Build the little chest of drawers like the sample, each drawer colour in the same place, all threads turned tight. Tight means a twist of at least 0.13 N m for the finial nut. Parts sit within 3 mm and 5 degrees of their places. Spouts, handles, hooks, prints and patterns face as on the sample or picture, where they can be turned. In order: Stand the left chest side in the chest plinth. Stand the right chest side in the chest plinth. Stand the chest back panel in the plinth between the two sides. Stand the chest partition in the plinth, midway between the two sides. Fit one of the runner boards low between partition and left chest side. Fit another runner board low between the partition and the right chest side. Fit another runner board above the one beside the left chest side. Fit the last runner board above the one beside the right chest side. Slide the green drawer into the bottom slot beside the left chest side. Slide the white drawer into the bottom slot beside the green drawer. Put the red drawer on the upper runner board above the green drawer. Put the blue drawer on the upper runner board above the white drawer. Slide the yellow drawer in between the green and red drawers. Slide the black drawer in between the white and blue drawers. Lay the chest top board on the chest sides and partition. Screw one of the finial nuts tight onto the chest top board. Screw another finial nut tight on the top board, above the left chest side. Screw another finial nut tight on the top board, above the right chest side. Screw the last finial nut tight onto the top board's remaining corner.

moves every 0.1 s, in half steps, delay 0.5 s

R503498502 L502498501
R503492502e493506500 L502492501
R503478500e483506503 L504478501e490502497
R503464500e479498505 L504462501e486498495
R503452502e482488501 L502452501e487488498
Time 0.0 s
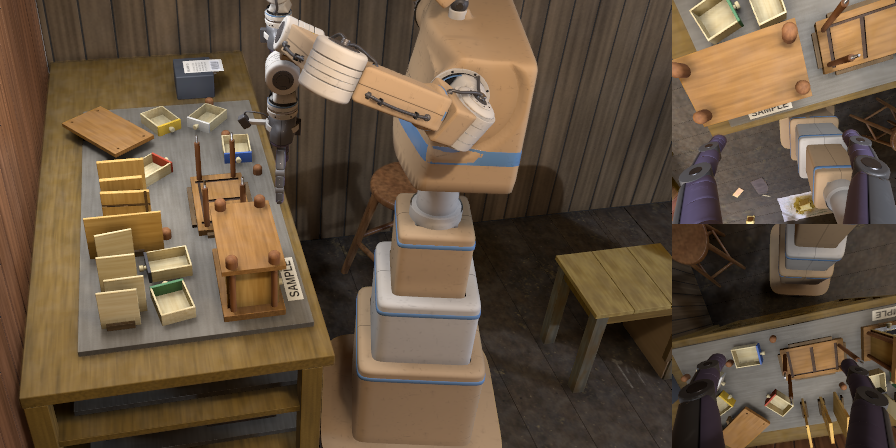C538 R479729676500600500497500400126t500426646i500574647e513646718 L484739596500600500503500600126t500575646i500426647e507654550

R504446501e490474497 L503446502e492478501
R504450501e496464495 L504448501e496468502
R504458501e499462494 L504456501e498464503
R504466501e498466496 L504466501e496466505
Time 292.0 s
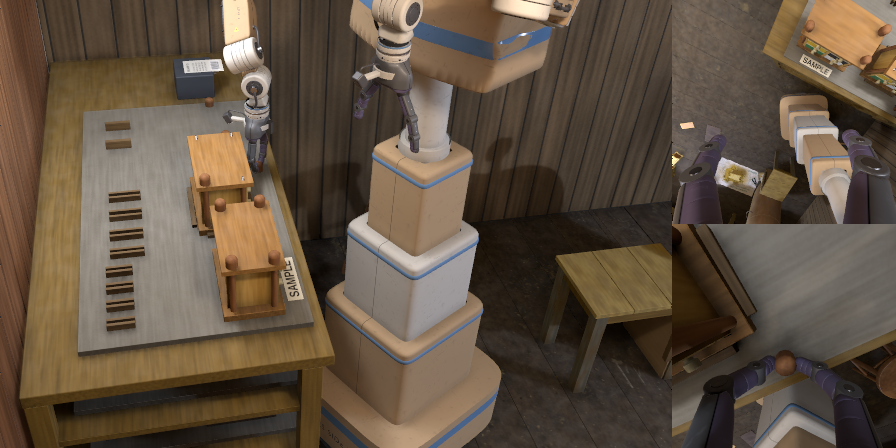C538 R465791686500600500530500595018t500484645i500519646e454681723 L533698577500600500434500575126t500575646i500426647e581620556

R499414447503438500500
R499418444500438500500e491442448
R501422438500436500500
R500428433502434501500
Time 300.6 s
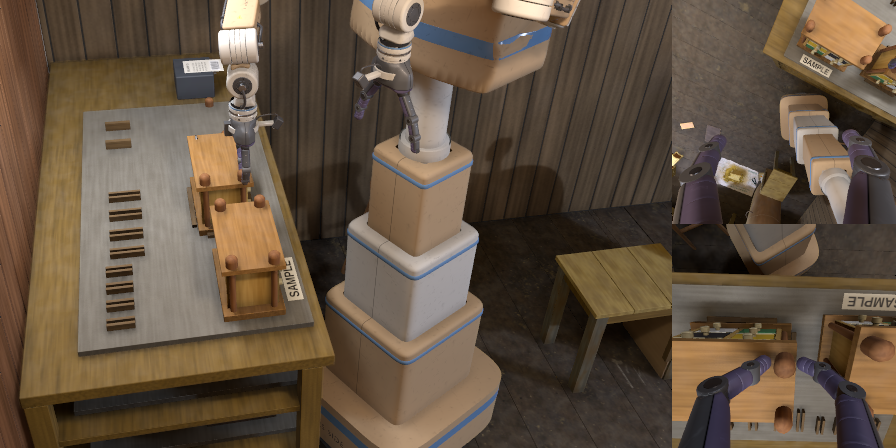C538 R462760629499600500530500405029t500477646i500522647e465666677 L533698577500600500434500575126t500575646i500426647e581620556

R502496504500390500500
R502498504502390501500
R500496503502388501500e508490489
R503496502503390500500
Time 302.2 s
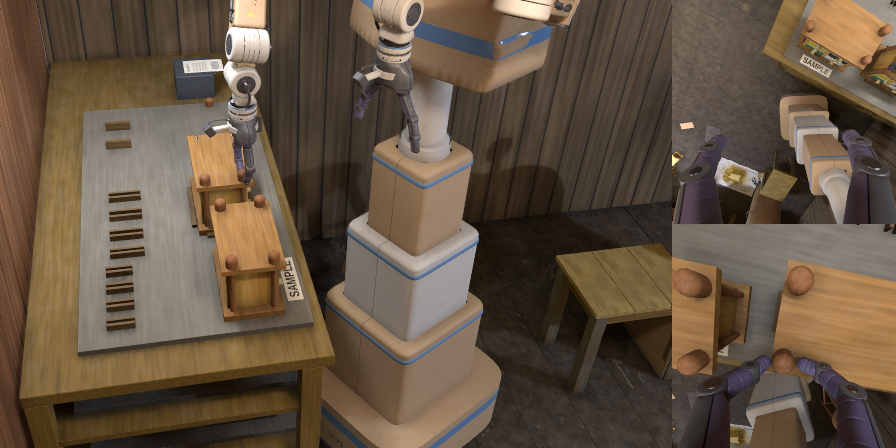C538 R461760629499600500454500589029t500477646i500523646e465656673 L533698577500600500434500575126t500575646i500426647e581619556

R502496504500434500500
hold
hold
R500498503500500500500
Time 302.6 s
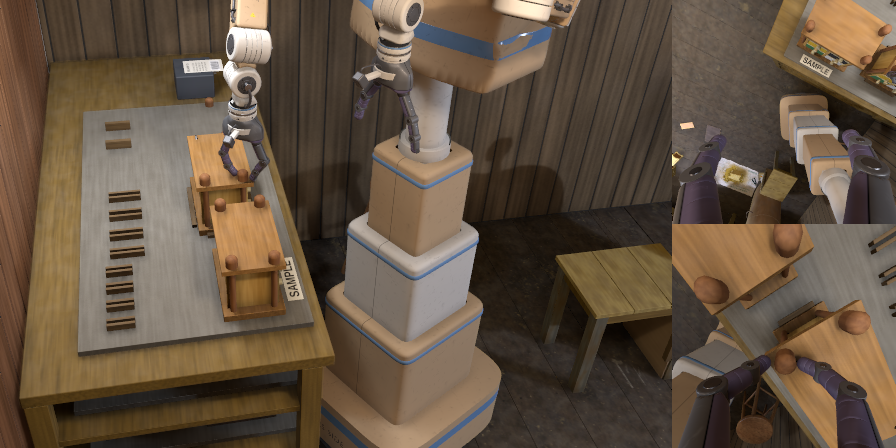C538 R462760629499600500404499526029t500477646i500523646e466655672 L533698577500600500434500575126t500575646i500426647e581620556

hold
hold
Rt500505500i500496500
R500496500500502500500
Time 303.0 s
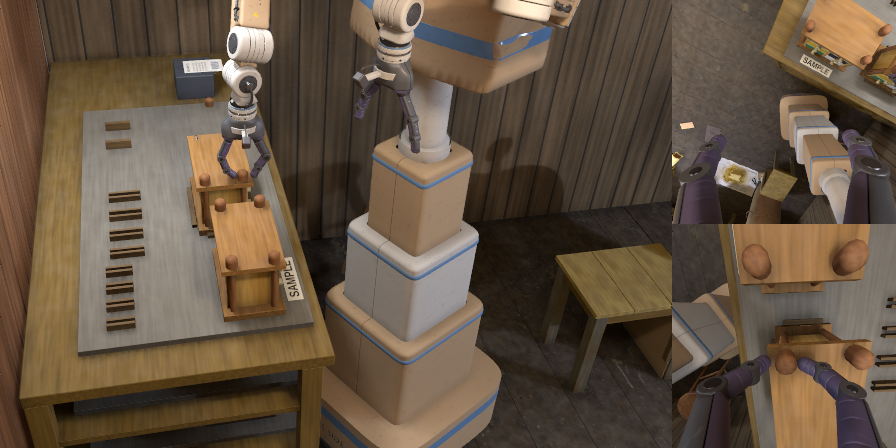C538 R462760629499600500401499487029t500477646i500523646e467652671 L533698577500600500434500575126t500575646i500426647e581620556

R500496500500506500500t500505500
R500498503499516502500t500505500i500496500
R500498503499552502500t500502499i500498499
R500498503500590500500t500505498i500493498
R500498503498608499500t500508497i500488496
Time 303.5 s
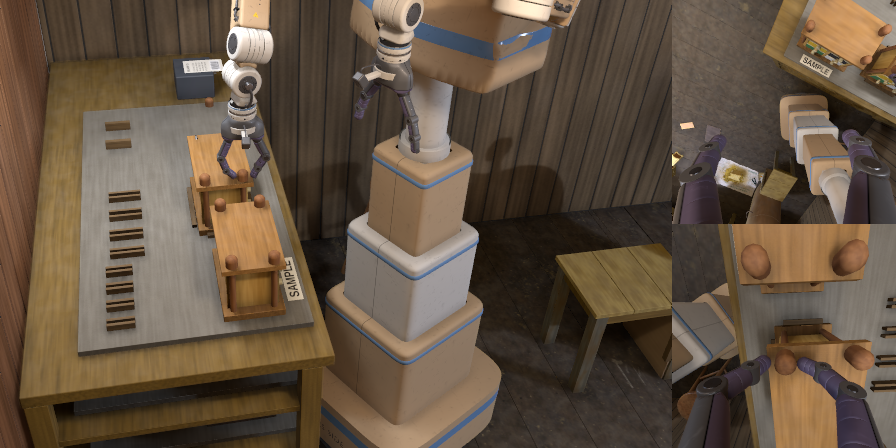C538 R461760629499600500401499487028t500478646i500522646e467652671 L533698577500600500434500575126t500575646i500426647e581620556

R501498506497612500500t500508497i500488496
R502496504499610502500t500509497i500487496
R502496504500610500500
R502498504498612499500
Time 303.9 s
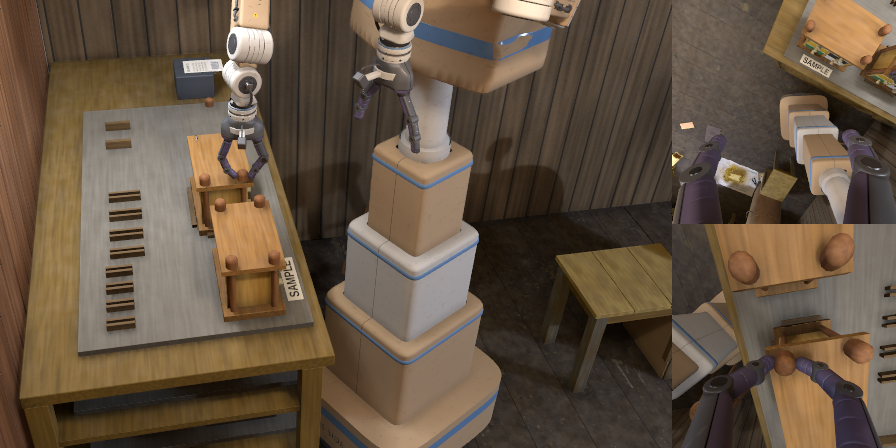C538 R461760629499600500400499506021t500482646i500520647e467653671 L533698577500600500434500575126t500575646i500426647e581620556

R502498504497612500500
R502496504500610500500
R502496504500610500500
R505498504497612500500
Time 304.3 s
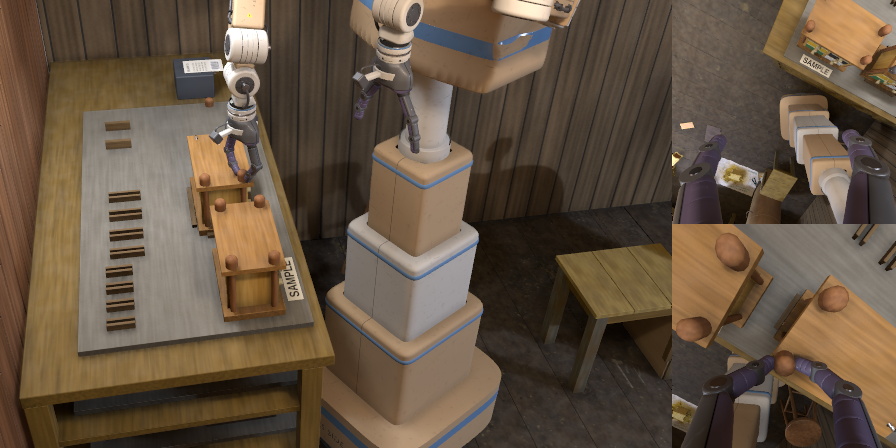C538 R461760629499600500437499577019t500483646i500518646e465658674 L533698577500600500434500575126t500575646i500426647e581620556

R503498502497612500500
R502496504498610499500
R503496502498610499500
R503498502500612500500
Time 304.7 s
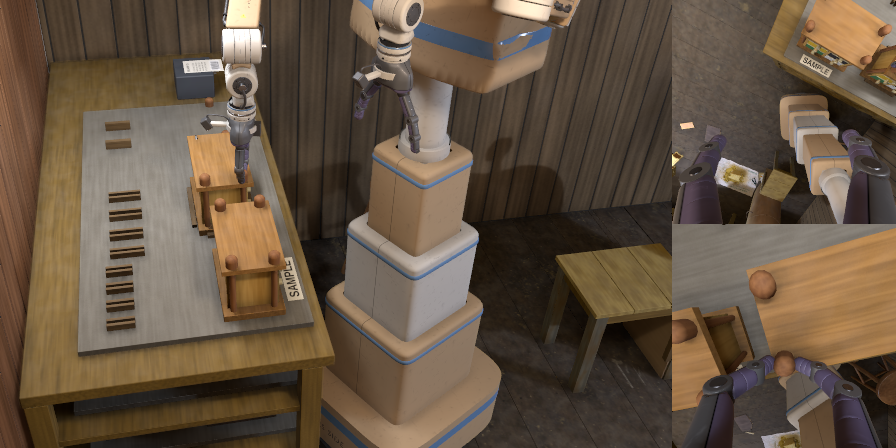C538 R461760629499600500516500599019t500483646i500518646e465663676 L533698577500600500434500575126t500575646i500426647e581620556

R503498502500612500500
R503496502497610500500e504508498
R503496502497610500500e501500498
R503498502500610500500e506496495
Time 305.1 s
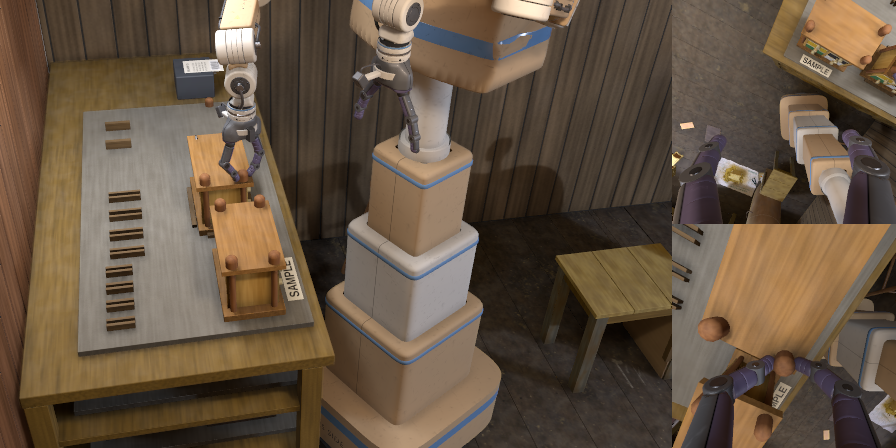C538 R461760629499600500584501554019t500483646i500518646e465668677 L533698577500600500434500575126t500575646i500426647e581620556

R503498502500612500500
R503496502497612500500e502500494
R503498502497614500500
R500498503498612499500e505500494
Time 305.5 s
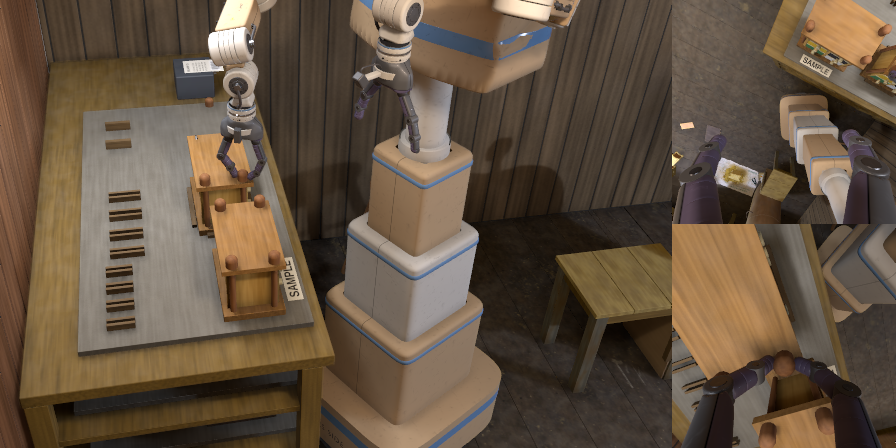C538 R461760629499600500596501472019t500483646i500518646e466671678 L533698577500600500434500575126t500575646i500426647e581620556

R500498503498610499500e503496492
R500498503499610502500
R502496504499612502500e505502496
R502498504498612499500
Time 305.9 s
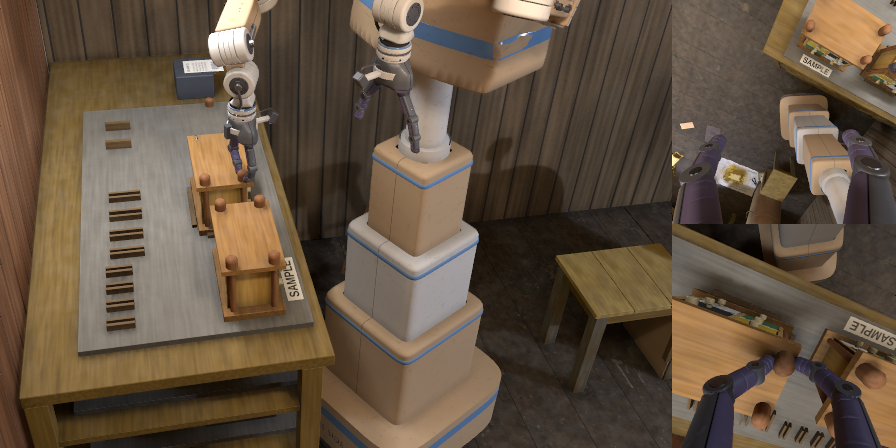C538 R461760629499600500543500410019t500482646i500517646e466671678 L533698577500600500434500575126t500575646i500426647e581620556

R502498504498612499500
R502498504497614500500
R502498504499602502500
R502498504500564500500
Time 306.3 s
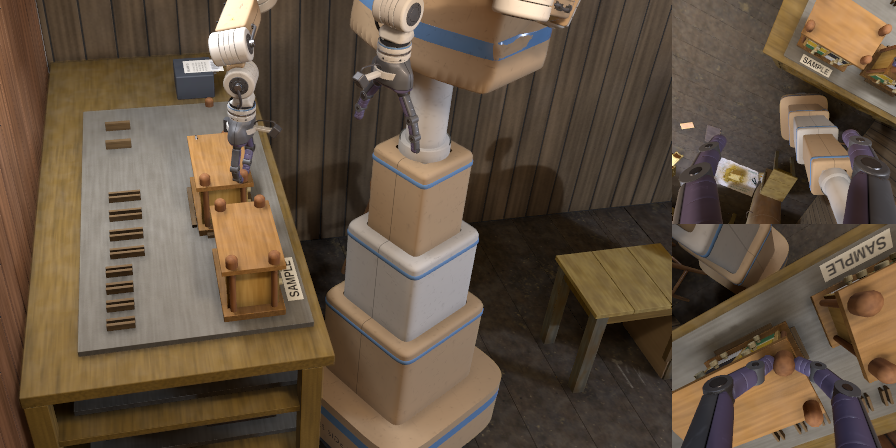C538 R461760629499600500461500408018t500482646i500517646e466672678 L533698577500600500434500575126t500575646i500426647e581620556

hold
hold
hold
Rt500505498i500494498
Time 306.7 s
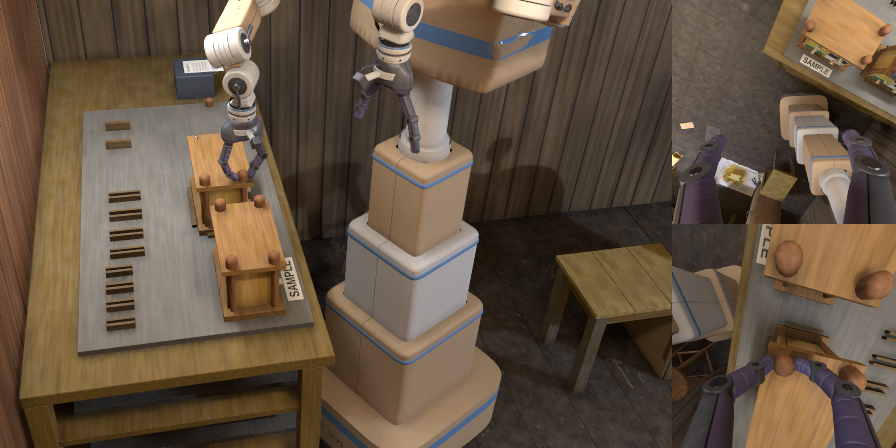C538 R461760629499600500405499468018t500483646i500518646e467674679 L533698577500600500434500575126t500575646i500426647e581620556

R502496504500494500500t500500501i500499500
R502496504500482500500t500498500i500502500
R502498504500464500500t500496500i500504500
R502498504500432500500
R502496504500404500500e495480494
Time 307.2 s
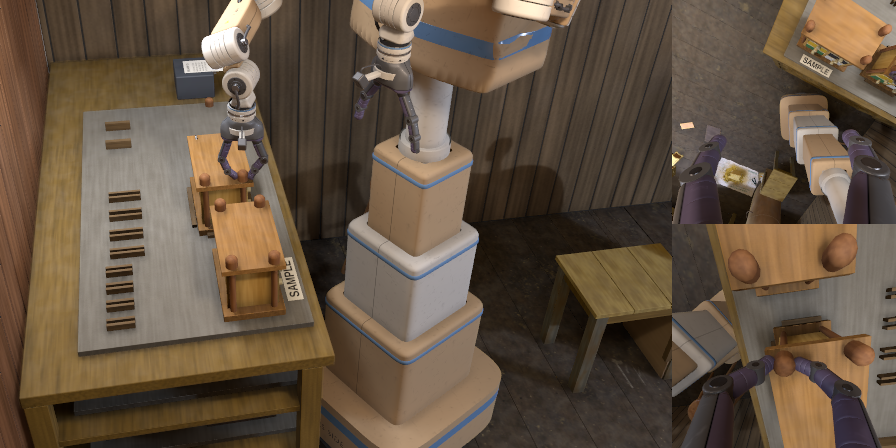C538 R461761629499600500400499496018t500483646i500518646e468676678 L533698577500600500434500575126t500575646i500426647e581620556

R502496504500392500500t500498500
R500496503502388501500
R502496504502388501500
R502496504500388500500
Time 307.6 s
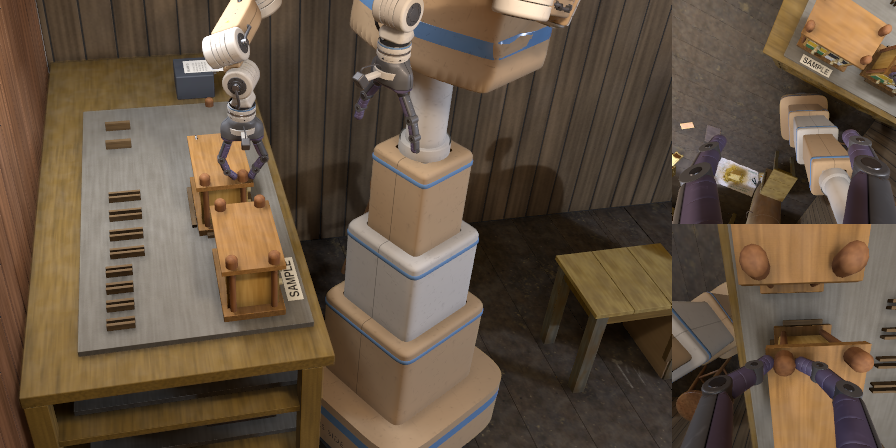C538 R461761629499600500402499482023t500480646i500520647e467675678 L533698577500600500434500575126t500575646i500426647e581620556

R502496504501390498500
R502496504503390500500
R502496501502386501500e503472485
R502496504500388500500
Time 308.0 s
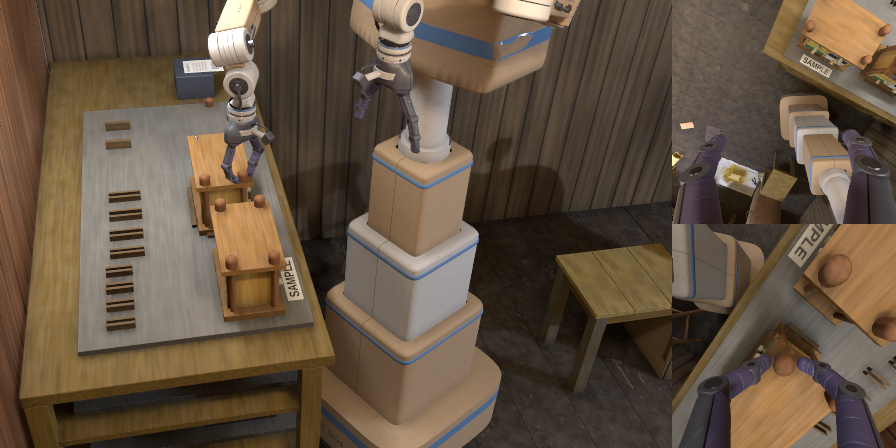C538 R461761629499600500442499418028t500477646i500522646e466671678 L533698577500600500434500575126t500575646i500426647e581620556

R502496504500386500500
R502496504502390501500
R503496502502388501500
R503498502503390500500
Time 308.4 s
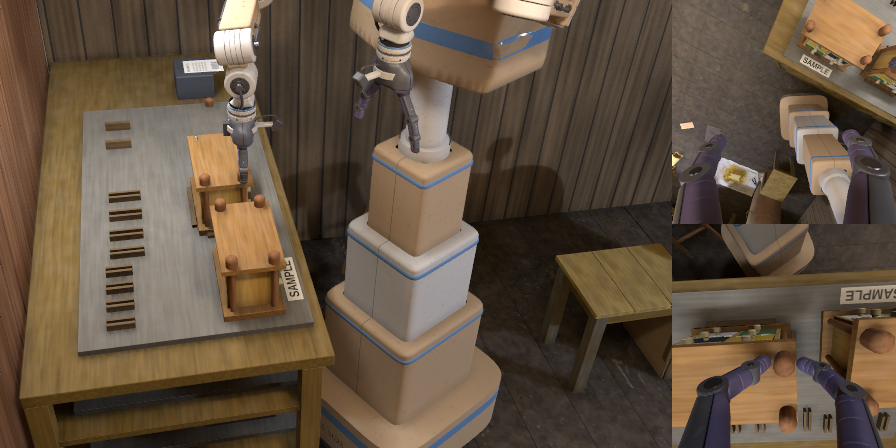C538 R461760629499600500523500403029t500477646i500522646e465668677 L533698577500600500434500575126t500575646i500426647e581620556

R502496504503388500500
R502496504500390500500
R502496504500388500500
R500496503500388500500e505492494
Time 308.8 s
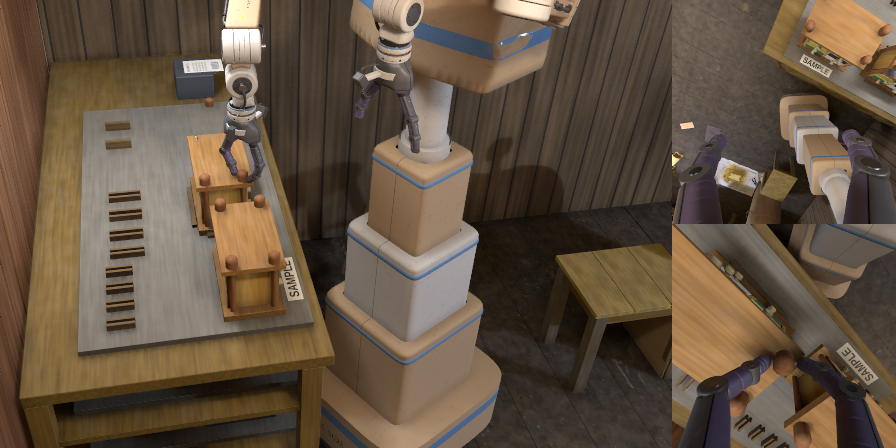C538 R461760629499600500588501453029t500477646i500522646e465663676 L533698577500600500434500575126t500575646i500426647e581620556

R500496503500388500500e502502497
R501498506502388501500e504504495
R502498504502390501500e506500495
R500496503500388500500e502504494
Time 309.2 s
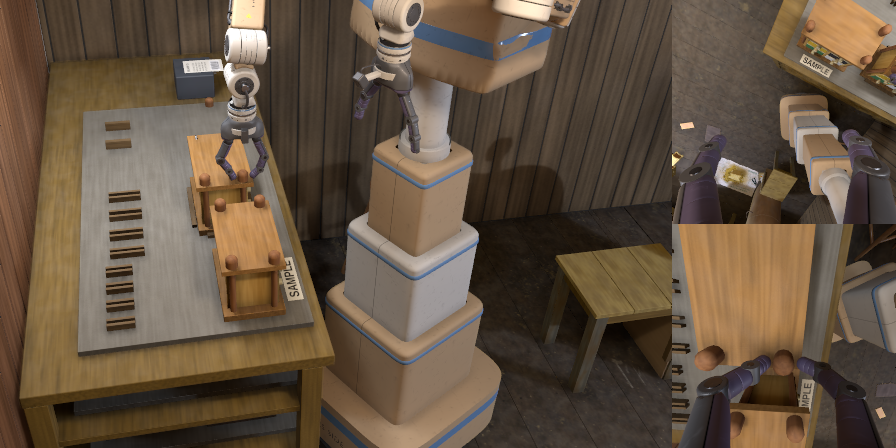C538 R461760629499600500594501534029t500477646i500522646e465658674 L533698577500600500434500575126t500575646i500426647e581620556

R500496503500388500500e501504498
R502498504502388501500e505504496
R502496504502386501500e504504498
R502496504500388500500
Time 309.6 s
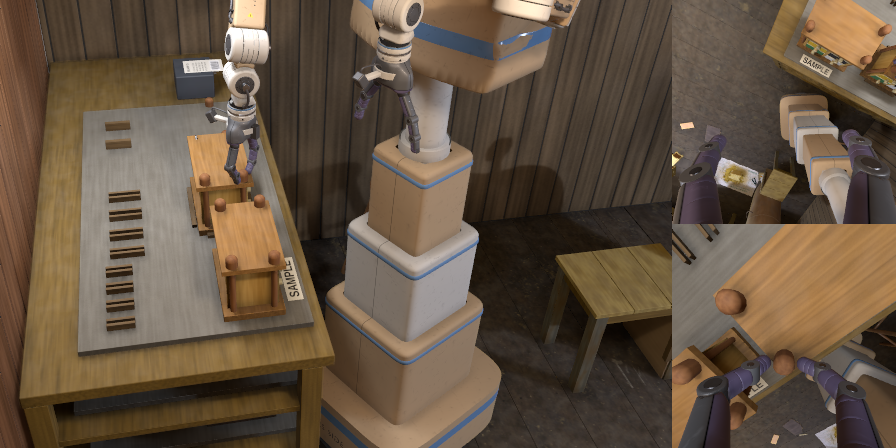C538 R461760629499600500538500592029t500477646i500522646e465657673 L533698577500600500434500575126t500575646i500426647e581620556

R502498504500386500500e503496492
R503496502502388501500
R502496501502388501500
R500496503503396500500
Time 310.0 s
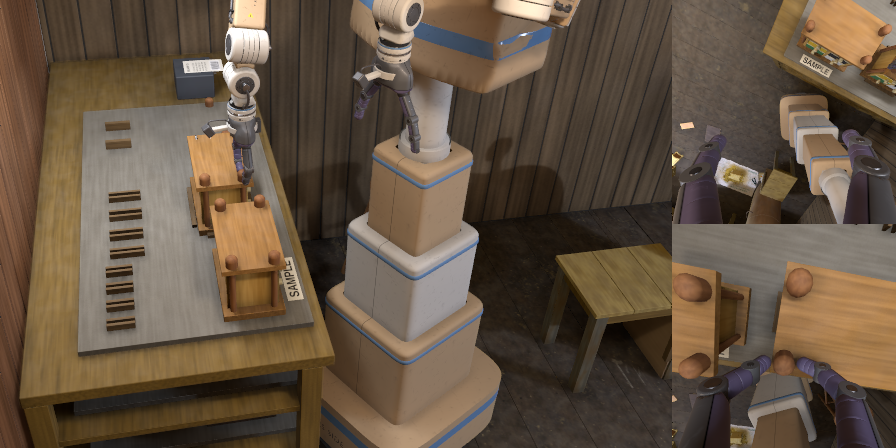C538 R461760629499600500456500590029t500477646i500522646e466657673 L533698577500600500434500575126t500575646i500426647e581620556

R502498504501436498500
hold
hold
R499496504500500500500
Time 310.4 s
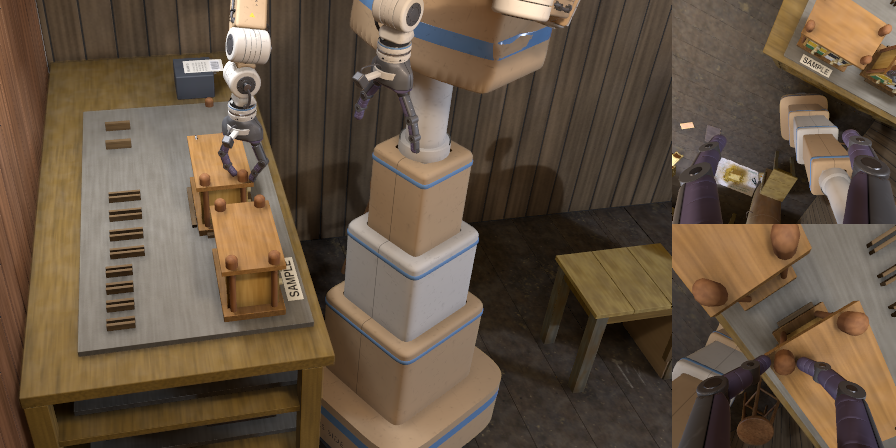C538 R461760629499600500404499527029t500477646i500522646e466655672 L533698577500600500434500575126t500575646i500426647e581620556

hold
hold
Rt500506500i500495500
R500498503499502502500
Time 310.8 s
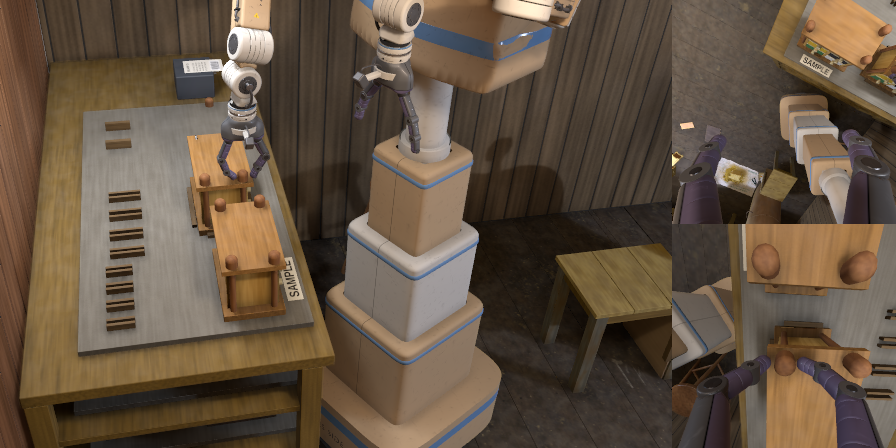C538 R461760629499600500403499477029t500477646i500522646e467652670 L533698577500600500434500575126t500575646i500426647e581620556

R500498503499506502500t500506500
R500498503500516500500t500500499i500495500
R500498503500552500500t500504498i500496498
R502498504498592499500t500506498i500494498
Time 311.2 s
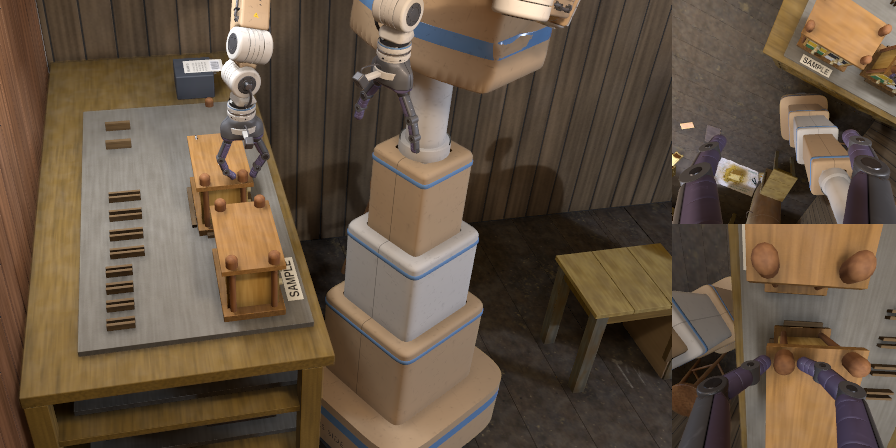C538 R461760629499600500403499477029t500477646i500522646e467652670 L533698577500600500434500575126t500575646i500426647e581620556

R502498504498610499500
R502496504497614500500i500494498
R502496504499616502500
R502498504500614500500
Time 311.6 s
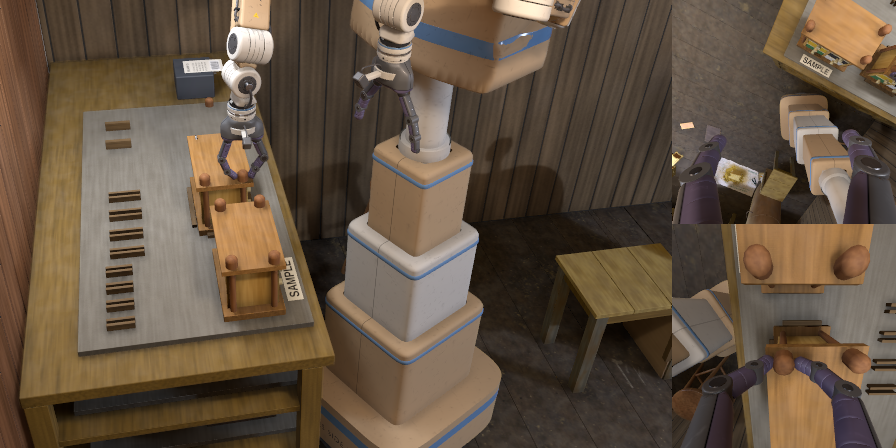C538 R461760629499600500401499488021t500480646i500518647e467652671 L533698577500600500434500575126t500575646i500426647e581620556

R502498504498614499500
R502498504497614500500
R502496504500612500500
R502496504500612500500
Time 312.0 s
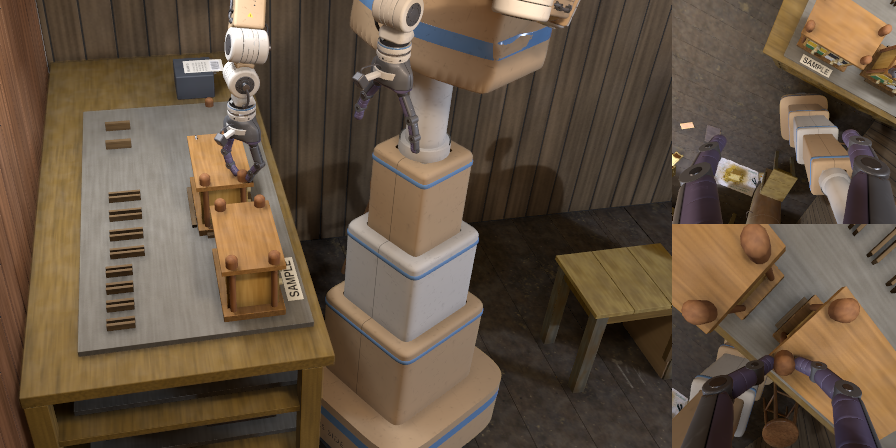C538 R461760629499600500423499564020t500482646i500518646e465657673 L533698577500600500434500575126t500575646i500426647e581620556

R502498504497614500500
R502498504497614500500
R502496504498612499500
R502498504500612500500
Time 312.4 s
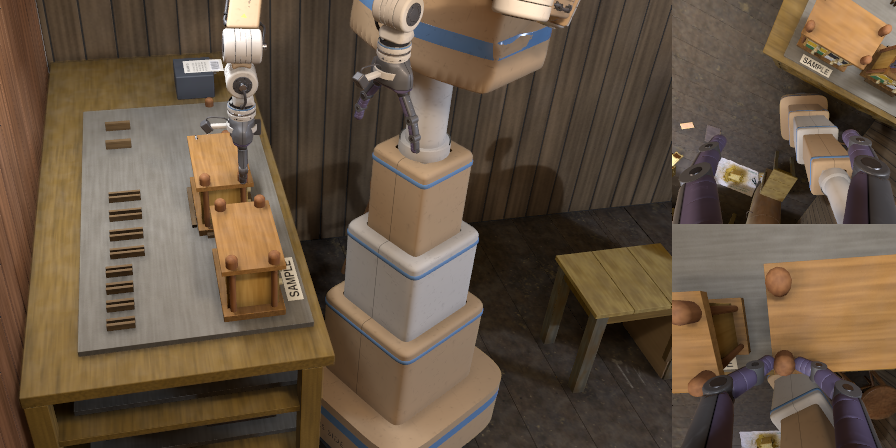C538 R461760629499600500498500600020t500482646i500518646e464662676 L533698577500600500434500575126t500575646i500426647e581620556

R503498502500612500500
R503496502498612499500
R502498504497616500500e504508498
R502498504499616502500
